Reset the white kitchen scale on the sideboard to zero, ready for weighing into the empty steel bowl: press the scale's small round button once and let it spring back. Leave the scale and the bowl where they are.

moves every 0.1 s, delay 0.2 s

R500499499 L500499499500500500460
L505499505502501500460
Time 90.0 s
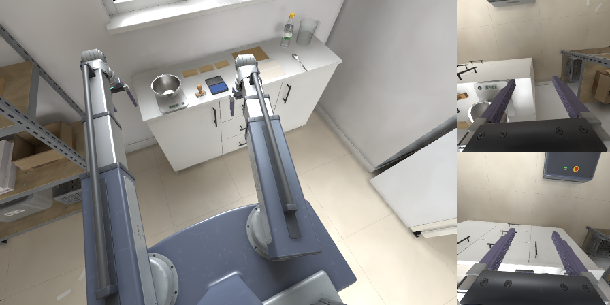C560 R513673402500600500408500461080e516610377 L378673407500600500408500461080e388610384

L514499513505502501460
L525498524509504502460
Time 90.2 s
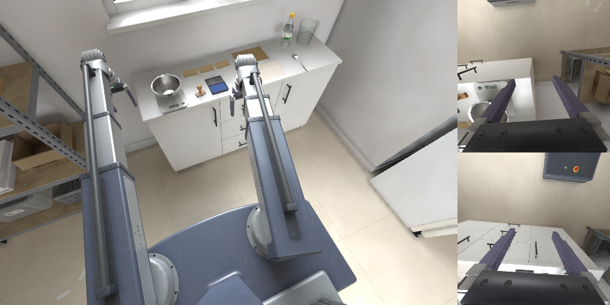C560 R513673402500600500408500461080e516610377 L378673407500600500408500461080e388610384

L534497533512506503460
L540495539513507504460
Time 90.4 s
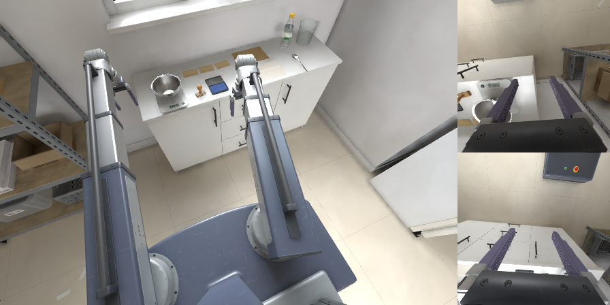C560 R513673402500600500408500461080e516610377 L382673411499600504407501462063e390610384

L542494541514507504460
L542492539514507503460
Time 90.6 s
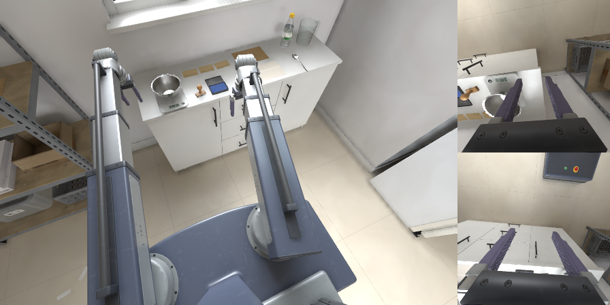C560 R513673402500600500408500461080e516610377 L389673418497599513406502467045e396610386

L542490539514508503500
L544489539514508503500
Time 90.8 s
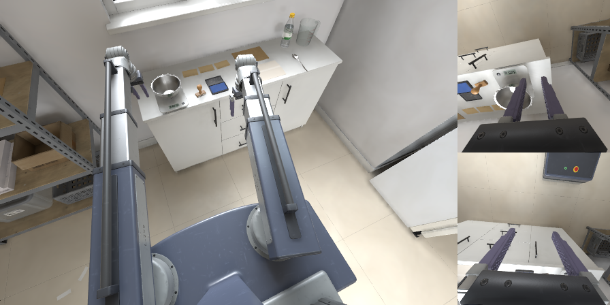C560 R513673402500600500408500461080e516610377 L397672426495597522404502471027e405610388

L546487539515507503500
L546486538515507503500
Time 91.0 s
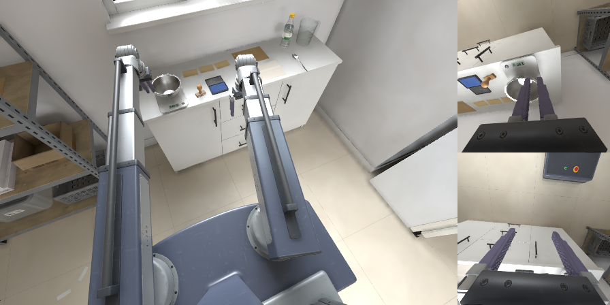C560 R513673402500600500408500461080e516610377 L405670434495595531403502477009e412610389

L546485537514507503500
L541485533513507503500
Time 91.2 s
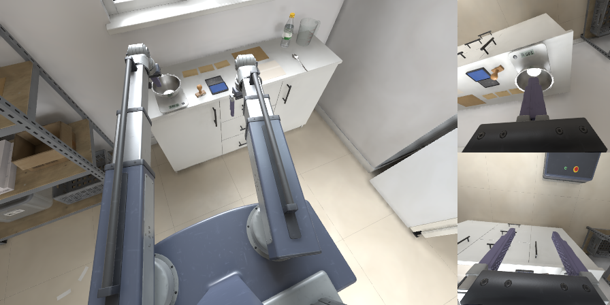C560 R513673402500600500408500461080e516610377 L415668442494591541402502482000e421610391

L535487526511505503500
L522490516507503502500
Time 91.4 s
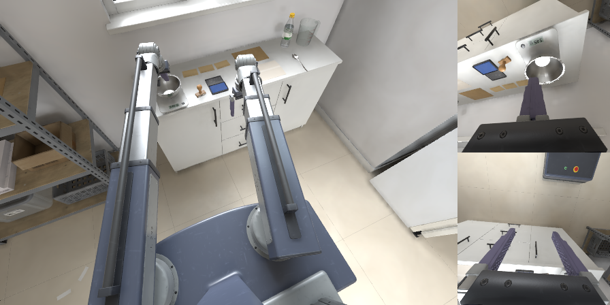C560 R513673402500600500408500461080e516610377 L424665449494587549401501487000e428610393

L510495507
L501498501501501500500
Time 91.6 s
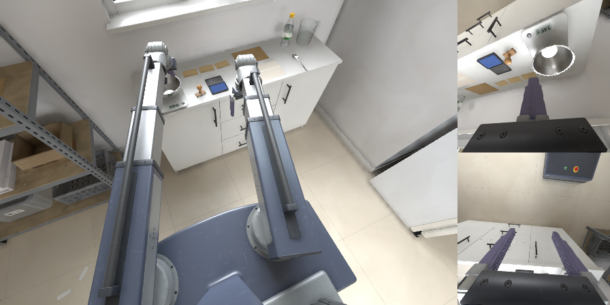C560 R513673402500600500408500461080e516610377 L430663454494583555401500490000e435610395

hold
hold
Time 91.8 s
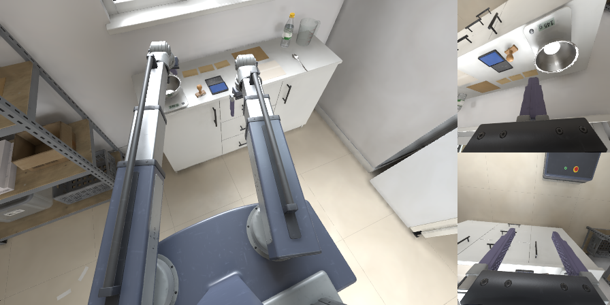C560 R513673402500600500408500461080e516610377 L431662455494583556400499490000e437610395

L500498499
hold
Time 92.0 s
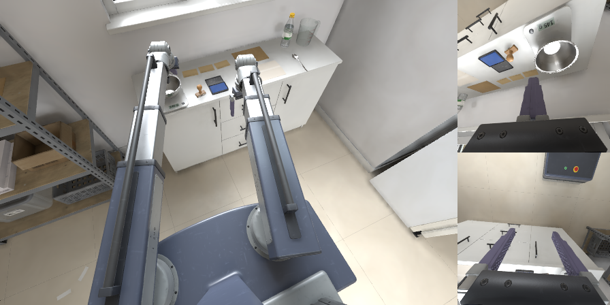C560 R513673402500600500408500461080e516610377 L431662455495582556400500491000e437610395

R500500500 L500500499
R500505500e500506500 L500505499e500506500
R500511499e500512500 L500511499e499512500
R499517499e500519499 L500517499e499519500
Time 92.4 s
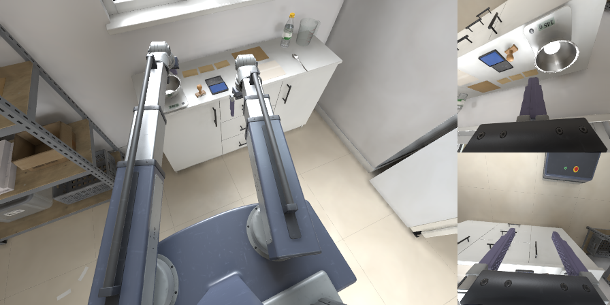C560 R513673402500600500408500461080e516610377 L431662455495582557400500491000e437610395

R499523499e500521500 L499522500e499521502
R500528500e500524500 L499528500e499524504
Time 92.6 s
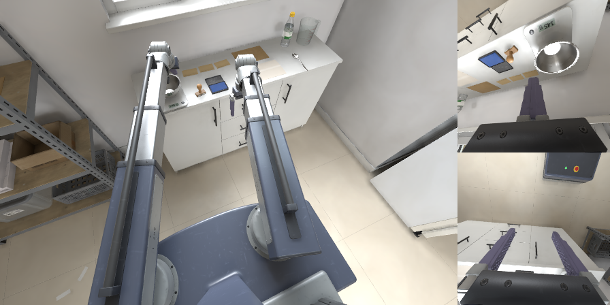C560 R513673402500600500408500461080e516610377 L431662455495582556400500491000e437610395

R500530499e500524500 L500529500e499524504
R500530499e500524500 L500528499e500524502
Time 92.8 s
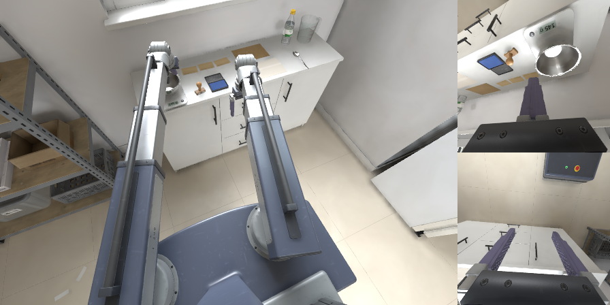C560 R513673402500600500408500461080e516610377 L431662455495582556400500491000e437610395

R500530499e500524500 L500528499e500524501
R500530500e500524500 L500527499e499524501
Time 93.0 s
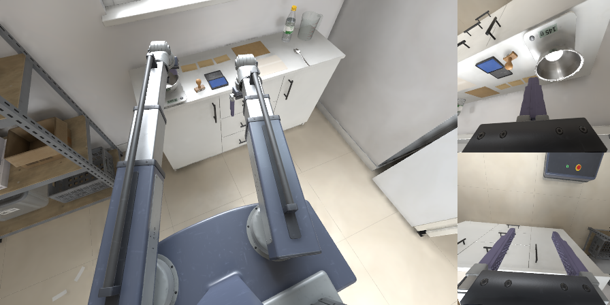C560 R513673402500600500408500461080e516610377 L431663456495583555400500491000e437610396

R500529500e500524500 L500527499e500524500
R499530499e500524500 L500527499e500524500
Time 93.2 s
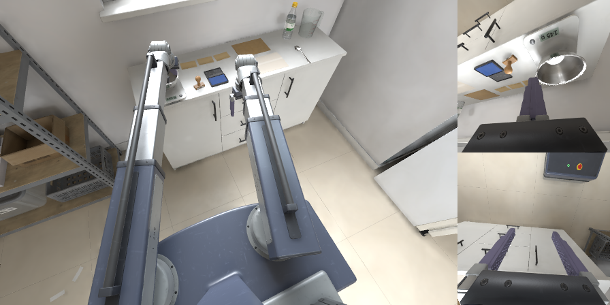C560 R513673402500600500408500461080e516610377 L431663455495583555400500491000e437610396

R499529499e500524500 L500527499e499524500
R500530499e500524500 L500527499e499524501
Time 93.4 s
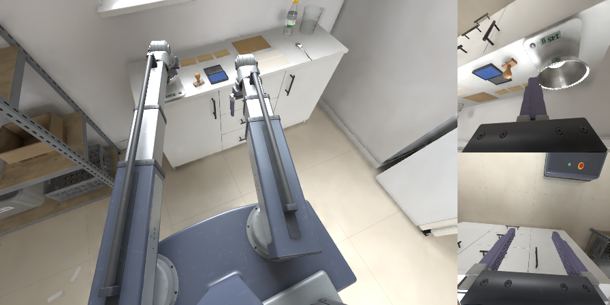C560 R513673402500600500408500461080e516610377 L431663455495583555400500491000e437610396

R500530500e500524500 L499527499e499524501
R500529499e500524500 L499527499e499524501
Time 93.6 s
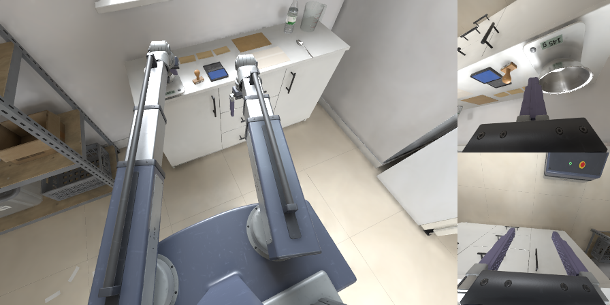C560 R513673402500600500408500461080e516610377 L431663455495584555400500491000e437610396

R500529499e500524500 L500526500e499524501
R500529499e500524500 L500526500e500524500
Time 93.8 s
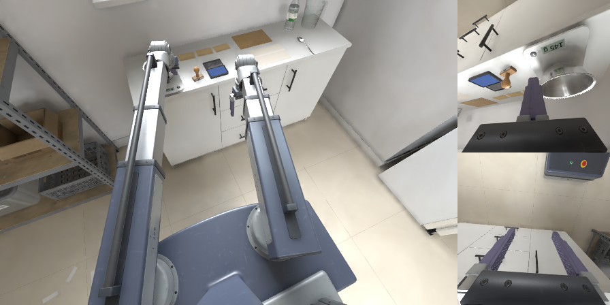C560 R513673402500600500408500461080e516610377 L431663455495584555400500491000e437610396

R500528500e500524500 L500525499e500524500
R500525500e500524500 L500522499e500524497
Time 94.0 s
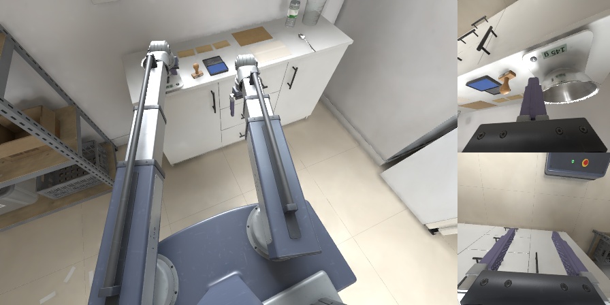C560 R513673402500600500408500461080e516610377 L431663455495583555400500491000e437610396

R500519499e500520500 L500516499e500520497
R500511499e500512500 L500509500e500512498
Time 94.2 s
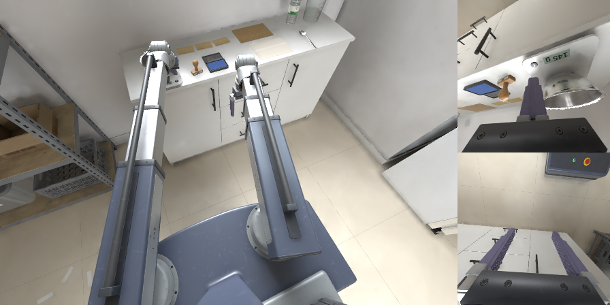C560 R513673402500600500408500461080e516610377 L431663455495583555400500491000e437610396

hold
hold
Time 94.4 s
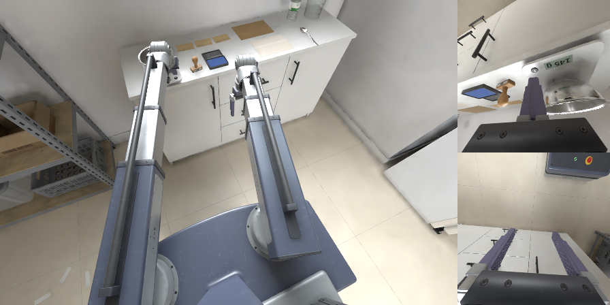C560 R513673402500600500408500461080e516610377 L431662455495582556400500491000e437610395

hold
hold
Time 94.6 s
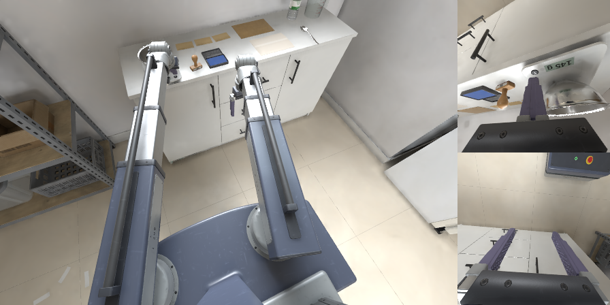C560 R513673402500600500408500461080e516610377 L431662456495582557400500491000e437610395

hold
L499501500499500499500
L498503501497500499500
L498504502496499499500
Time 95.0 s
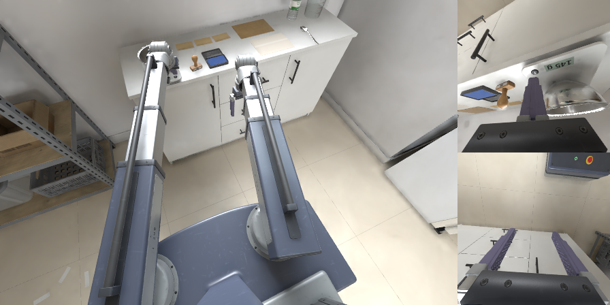C560 R513673402500600500408500461080e516610377 L431662455495582557400500491000e437610395

L498504502495499500500
L498504502495500500500
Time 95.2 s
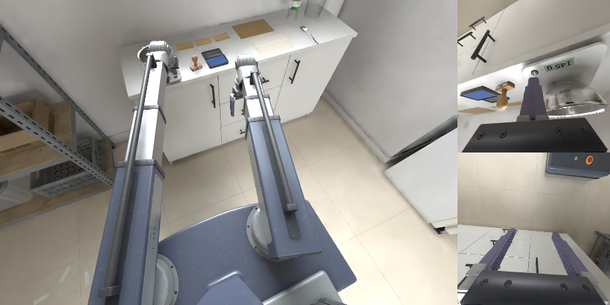C560 R513673402500600500408500461080e516610377 L431663456495583555400500491000e436610396

L499504501495500499500
L499504501495500499500
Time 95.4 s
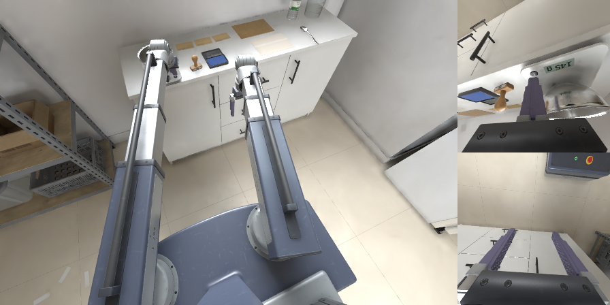C560 R513673402500600500408500461080e516610377 L431664456495585552400500490000e436610398

L500503500496500499500
L500502500496500500500
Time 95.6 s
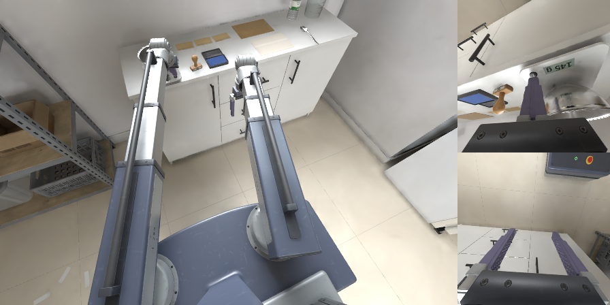C560 R513673402500600500408500461080e516610377 L430665457495587549400500490000e435610401

L500502499497500500500
L500502499496500500500
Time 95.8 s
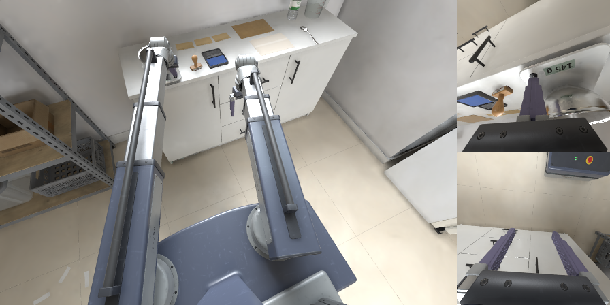C560 R513673402500600500408500461080e516610377 L430666457496588547400501490000e435610403

L500502499496500500500
L500499500500500500500
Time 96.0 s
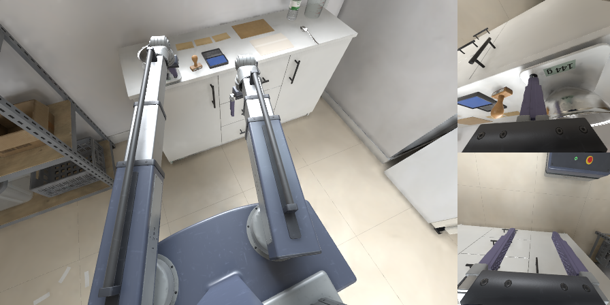C560 R513673402500600500408500461080e516610377 L430667457496589545400500490000e435610404

hold
hold
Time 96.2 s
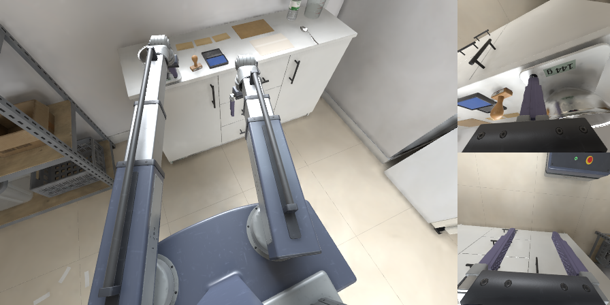C560 R513673402500600500408500461080e516610377 L430667457496590543400500490000e435610406

hold
hold
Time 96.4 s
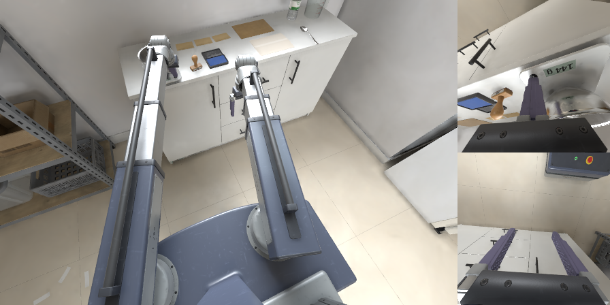C560 R513673402500600500408500461080e516610377 L430667457496590544400500490000e435610404

hold
L500493499506500500500
L500487499511500501500
L500483496514500501500
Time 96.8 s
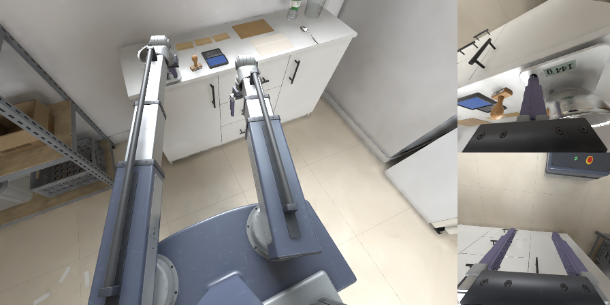C560 R513673402500600500408500461080e516610377 L430667457496590544400500490000e435610405

L500483494513500501500
L500488494
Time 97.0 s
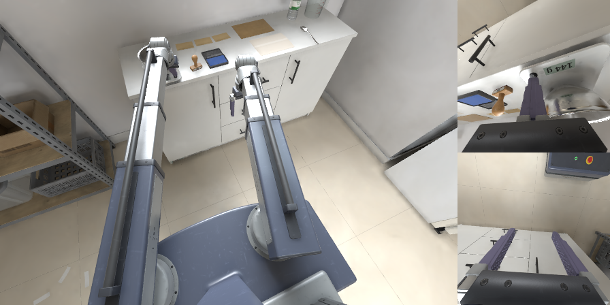C560 R513673402500600500408500461080e516610377 L430665457495586550400500490000e436610400

hold
L500498500501500500500
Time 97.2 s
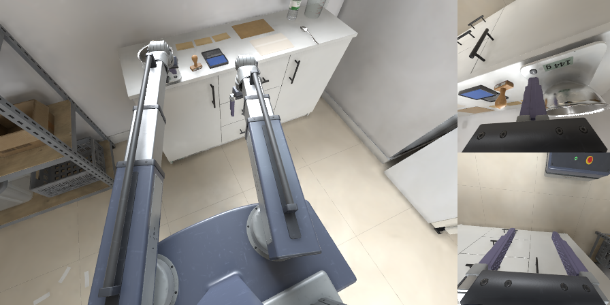C560 R513673402500600500408500461080e516610377 L430662456495581558400500490000e436610395

hold
hold
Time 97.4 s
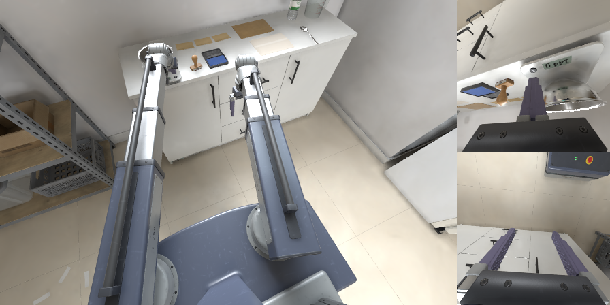C560 R513673402500600500408500461080e516610377 L430661455494580560400500490000e436610393

L501496491502500500540
L501494482504500501540
L502491471506500501540
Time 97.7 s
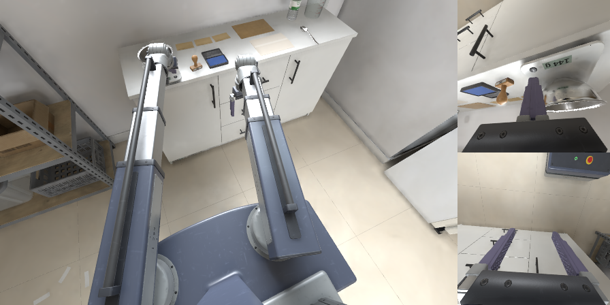C560 R513673402500600500408500461080e516610377 L430660455494580560400500490000e436610393

L503489466507500501540
L503487463508500501540
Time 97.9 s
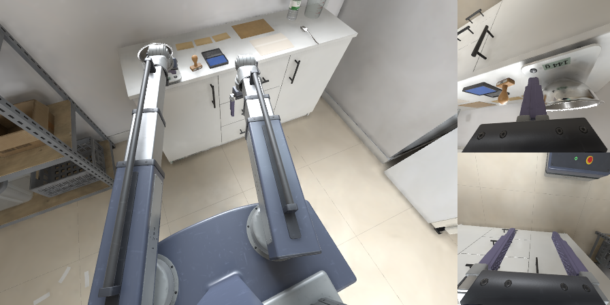C560 R513673402500600500408500461080e516610377 L431660452494578562400500490000e437610388

L503487462508500501540
L503486461508500501540
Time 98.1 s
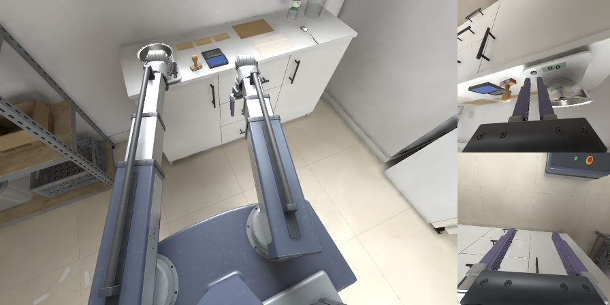C560 R513673402500600500408500461080e516610377 L431658446494575566400500490017e438610380

L503486462508500500540
L503488467507500500536
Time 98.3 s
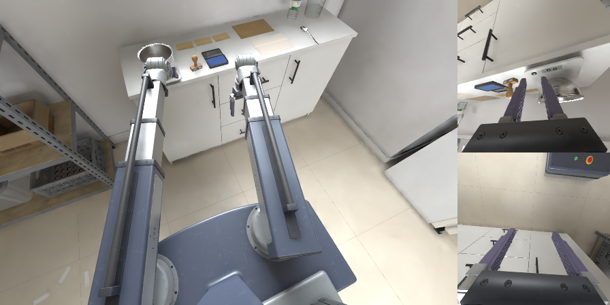C560 R513673402500600500408500461080e516610377 L432655438493571570400500490035e439610370

L502491475505500501500
L501495486
